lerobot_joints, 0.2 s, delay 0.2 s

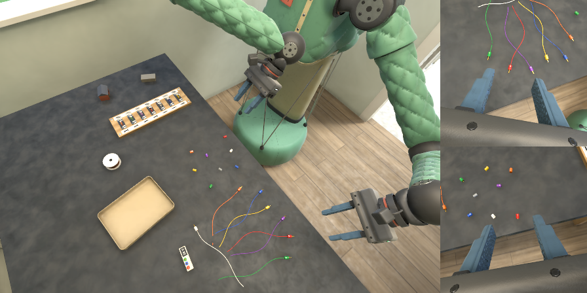R joints 104 8 -102 123 -115 99 127, 576 147 155, 62 -15 -77, -22 -98 2, 50. L joints 11 54 16 111 -100 87 -24, 692 559 142, 51 -43 -75, -63 -77 1, 50. Torso joints 578. Camera 998 452 742, -37 -35 -86, -72 70 3
{"right_j1.pos": 103.7, "right_j2.pos": 8.0, "right_j3.pos": -102.2, "right_j4.pos": 123.4, "right_j5.pos": -115.5, "right_j6.pos": 99.3, "right_j7.pos": 127.2, "right_grip.pos": 46, "left_j1.pos": 10.7, "left_j2.pos": 53.7, "left_j3.pos": 15.7, "left_j4.pos": 111.0, "left_j5.pos": -100.0, "left_j6.pos": 87.5, "left_j7.pos": -23.7, "left_grip.pos": 46, "t1.pos": 577.9}

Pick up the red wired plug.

{"right_j1.pos": 104.2, "right_j2.pos": 6.1, "right_j3.pos": -104.4, "right_j4.pos": 122.0, "right_j5.pos": -114.3, "right_j6.pos": 98.8, "right_j7.pos": 132.7, "right_grip.pos": 46, "left_j1.pos": 11.2, "left_j2.pos": 54.0, "left_j3.pos": 14.6, "left_j4.pos": 110.8, "left_j5.pos": -100.6, "left_j6.pos": 87.5, "left_j7.pos": -24.3, "left_grip.pos": 46, "t1.pos": 577.7}
